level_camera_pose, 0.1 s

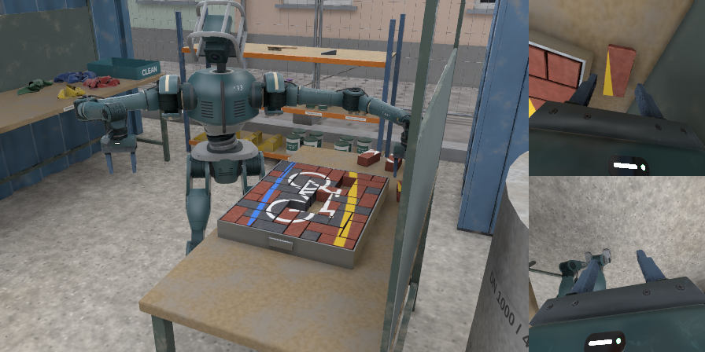R -498 641 1473, 0 100 0, -100 0 -9, 68. L 535 719 1591, 0 100 -1, 96 0 -29, 68. Base. Camera 811, 0 41 91, 100 0 0
R375660618500600500400500491068 L634680648500600499596500471068 B500500500

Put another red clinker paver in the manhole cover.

L634680648500600500596500470068
